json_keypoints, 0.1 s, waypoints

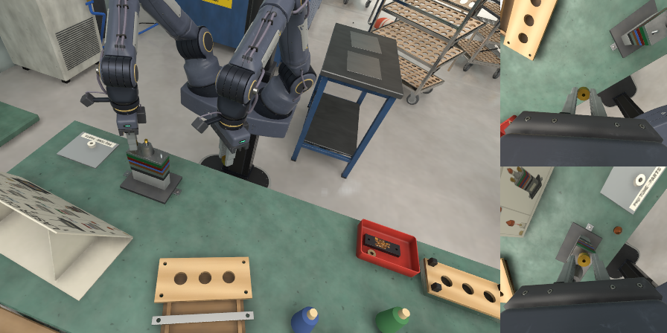R 524 -176 972, -1 0 -100, -83 -56 1, 32. L 519 108 1032, 0 0 -100, -63 -77 0, 22. Base. Camera 1032 253 1576, -68 -10 -73, -30 94 16
{"right": {"points": [525.1, -175.9, 1091.5, 545.9, -161.8, 971.4, 502.9, -190.6, 971.7]}, "left": {"points": [518.7, 108.0, 1151.8, 505.3, 91.6, 1031.8, 532.1, 124.3, 1031.7]}, "base": [0.0, 0.0, 0.000]}

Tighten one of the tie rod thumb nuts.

{"right": {"points": [525.1, -176.6, 1091.6, 532.9, -171.3, 971.5, 516.2, -182.3, 971.6]}, "left": {"points": [518.4, 108.8, 1151.7, 512.1, 101.0, 1031.7, 524.7, 116.5, 1031.7]}, "base": [0.8, 0.8, 0.000]}
